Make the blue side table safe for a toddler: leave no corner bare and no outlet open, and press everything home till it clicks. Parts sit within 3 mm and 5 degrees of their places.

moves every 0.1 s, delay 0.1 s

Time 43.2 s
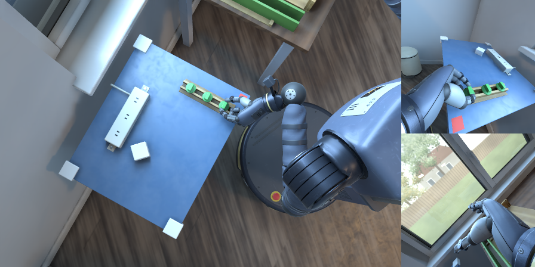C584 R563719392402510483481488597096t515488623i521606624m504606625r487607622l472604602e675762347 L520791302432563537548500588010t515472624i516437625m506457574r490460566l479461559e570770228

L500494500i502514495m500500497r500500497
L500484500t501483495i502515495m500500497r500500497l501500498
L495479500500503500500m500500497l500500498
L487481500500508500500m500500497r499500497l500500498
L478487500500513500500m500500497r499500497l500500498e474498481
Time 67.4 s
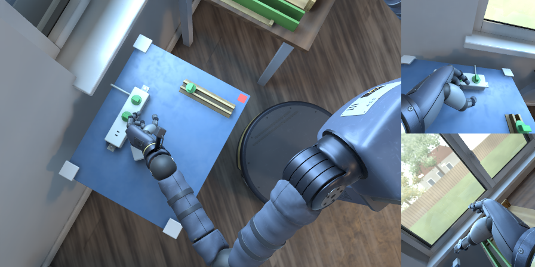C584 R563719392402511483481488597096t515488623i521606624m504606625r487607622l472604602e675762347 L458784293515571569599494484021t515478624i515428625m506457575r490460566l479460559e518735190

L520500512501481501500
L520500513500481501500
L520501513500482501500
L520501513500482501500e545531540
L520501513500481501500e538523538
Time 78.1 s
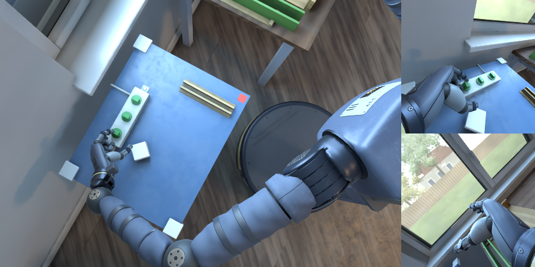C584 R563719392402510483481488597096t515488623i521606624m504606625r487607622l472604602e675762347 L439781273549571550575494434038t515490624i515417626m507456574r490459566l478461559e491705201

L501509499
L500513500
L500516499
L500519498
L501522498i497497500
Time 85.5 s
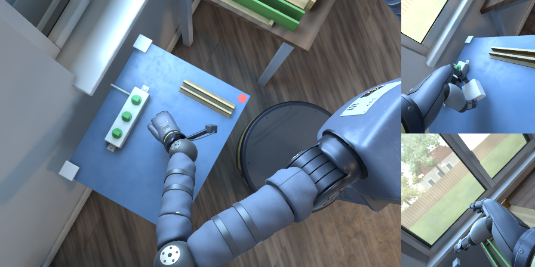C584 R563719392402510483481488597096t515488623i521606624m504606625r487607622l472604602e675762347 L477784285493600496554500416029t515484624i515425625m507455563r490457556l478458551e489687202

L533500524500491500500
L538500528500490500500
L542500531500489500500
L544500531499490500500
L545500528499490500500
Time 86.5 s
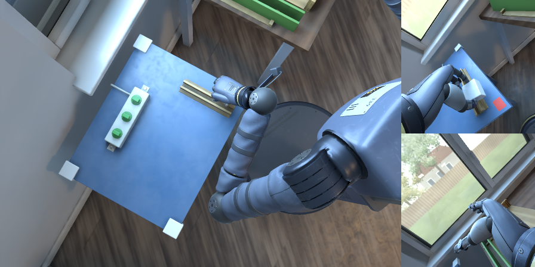C584 R563719392402511483481488597096t515488623i521606624m504606625r487607622l472604602e675762347 L522784311495600493581500442029t515484624i515425625m507455563r490457556l478458551e519761227

L533510500499492500500e526513513
L520513499499495500500e517507504
L509512499
hold
L500502500
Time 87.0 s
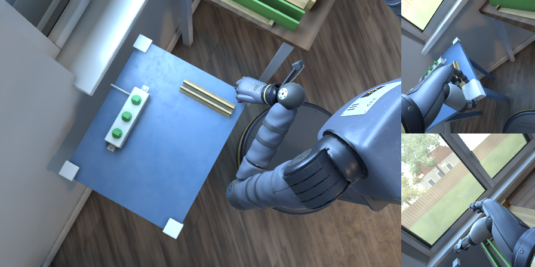C584 R563719392402510483481488597096t515488623i521606624m504606625r487607622l472604602e675762347 L537789311496600492588500452029t515484624i515425625m507455563r490457556l478458551e531767233

hold
hold
L499507499501499499500
L499513498501498499500
L499515498
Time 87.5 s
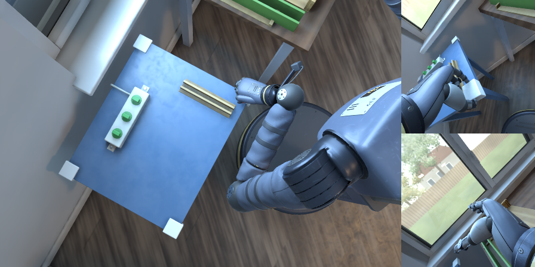C584 R563719392402510483481488597096t515488623i521606624m504606625r487607622l472604602e675762347 L537791311497600493588499453029t515484624i515425625m507455563r490457556l478458551e531767232

L498512499
L497509499
L496505499t502486498i501513498
L497502499t500495500i500504500
Lt500501500i500499500
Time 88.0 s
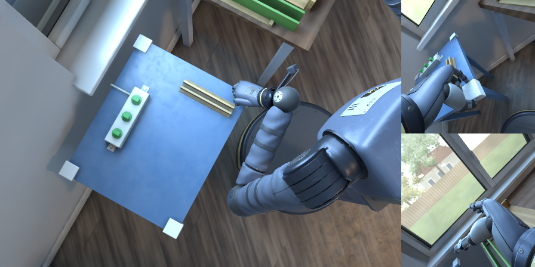C584 R563719392402510483481488597096t515488623i521606624m504606625r487607622l472604602e675762347 L536796311497600493588499453030t515484624i515424625m507455563r490457556l478458551e531766229

Lt499502500i500498500
Lt499503500i500497500
L499500500t500504500i500496500
Lt500504500i500495500m500501505r500500503l500502504
Lt500502500m500502507r500501504l500501503
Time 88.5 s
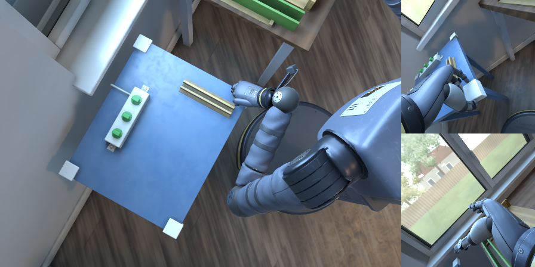C584 R563719392402510483481488597096t515488623i521606624m504606625r487607622l472604602e675762347 L536796311497600493588499453036t515489625i515420625m507455563r490457556l478458551e531766228

Lm500502508r500502507l501502506
Lm500500506r500501504l501501503
L500499500r500499504l500500502
L500494500m500499502r500500502l500500502
L501489500r500500502l501501502
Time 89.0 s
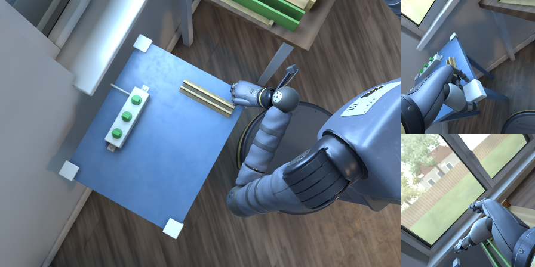C584 R563719392402510483481488597096t515488623i521606624m504606625r487607622l472604602e675762347 L536796311497600493588499453038t515490625i515417625m507457573r490458563l478460556e531766228

L502488499501500499500m500500501l501501503
L504490498501500498500r500501501
L508495496500500496500r500501501
L513498494500500493500r500501501e503501496
L515499492500500492500e504500493
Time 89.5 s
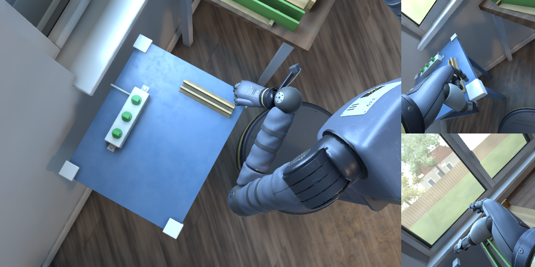C584 R563719392402510483481488597096t515488623i521606624m504606625r487607622l472604602e675762347 L538792309501600494588496453038t515490625i515417625m507457574r490460565l479461560e532767229

L514500492500500492500e505500492
L510502495e504500494
L504505498500499498500
L500509499
L499512500
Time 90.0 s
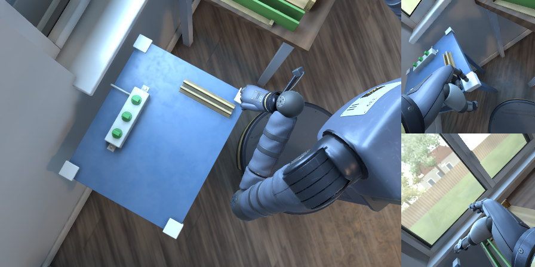C584 R563719392402510483481488597096t515488623i521606624m504606625r487607622l472604602e675762347 L544793307511599494588488454038t515490625i515417625m507457574r490460566l479461560e533767226

L499513499i500499500
L500515498
L501515498498501498500i501496501
L501514498i501494501
hold
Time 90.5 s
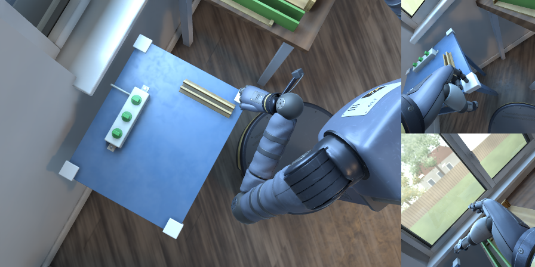C584 R563719392402510483481487597096t515488623i521606624m504606625r487607622l472604602e675762346 L543794307509600497588491454037t515490625i514421624m507457574r490460566l479461560e533766224

Li501492502
L501511498
L501502498i501491502
L500493499i502490501
L498486506i501492500
L496480513501500498500i500500499
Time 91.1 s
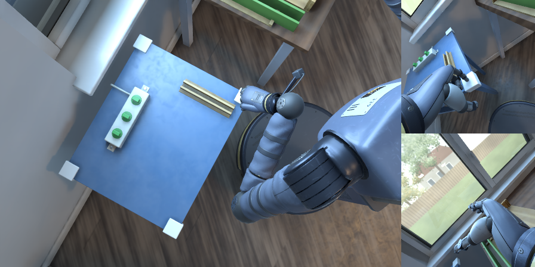C584 R563719392402510483481488597096t515488623i521606624m504606625r487607622l472604602e675762347 L543793307510599495588489453040t514490625i516413626m507457574r490460566l479461560e534767225

L487478520504500498500i499505500e492501521
L475478524507499497500i499505500e485498517
L462479522510499496500i499503500
L453482515512499495500
L448485502513499495500
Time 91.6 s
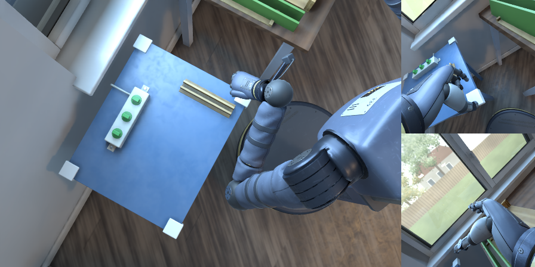C584 R563719392402510483481488597096t515488623i521606624m504606625r487607622l472604602e675762347 L533782317515599504588489453039t515490625i515416626m507457574r490460566l479461560e528766233

L447487491513499495500
L449487481513499496500
L451487475514499496500
L454486469515499495500
L458485465516499494500
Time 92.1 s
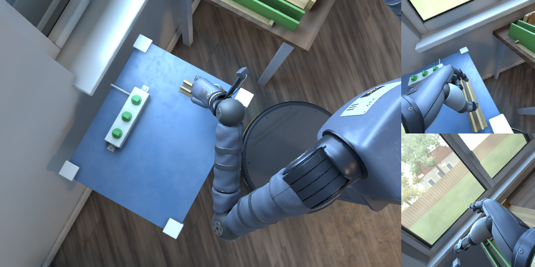C584 R563719392402510483481488597096t515488623i521606624m504606625r487607622l472604602e675762347 L506774313524593528587492452039t515490625i515417626m507457574r490460566l479461560e519754211

L464484465517499494500
L470483468518498494500
L475483472519498493500
L480484477518498493500
L485486482516498494500
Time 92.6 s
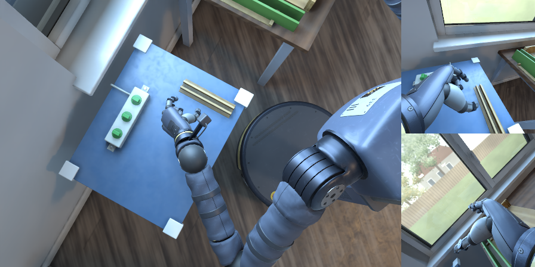C584 R563719392402510483481488597096t515488623i521606624m504606625r487607622l472604602e675762347 L488765297534576555587496452039t515490625i515417626m507457574r490460566l479461560e528738186

L489488487514499495500
L492491492511499496500
L495493495508499497500
L498497498504500498500
L500499500
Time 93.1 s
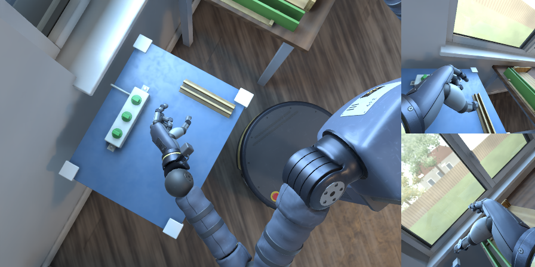C584 R563719392402510483481488597096t515488623i521606624m504606625r487607622l472604602e675762347 L482758291538558572588500453039t515490625i515417626m507457574r490460566l479461560e535736182

hold
hold
hold
hold
hold
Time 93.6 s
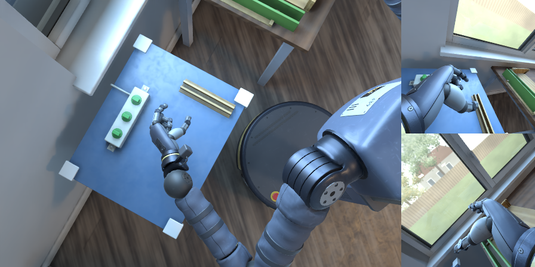C584 R563719392402510483481488597096t515488623i521606624m504606625r487607622l472604602e675762347 L482758291539558572588500453039t515490625i515417626m507457574r490460566l479461560e535736182

hold
hold
hold
hold
hold
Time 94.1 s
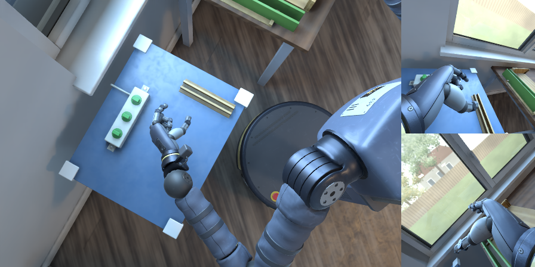C584 R563719392402510483481488597096t515488623i521606624m504606625r487607622l472604602e675762347 L482758291539558572588500453039t515490625i515417626m507457574r490460566l479461560e535736182

done
